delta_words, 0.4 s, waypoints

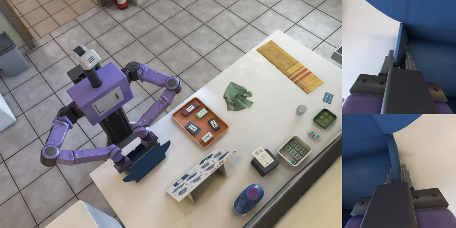R -384 1611 486, 32 87 -37, -74 -1 -67, 14. L -214 1594 644, 44 85 -28, -72 15 -68, 28. Base. Camera 1637, -7 87 49, 100 8 0

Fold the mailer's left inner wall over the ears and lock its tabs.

R right 2 down 7 tipnear 1 tipright 1 close 2 L right 4 down 7 away 2 tipnear 3 tipleft 4 close 15 B500500500
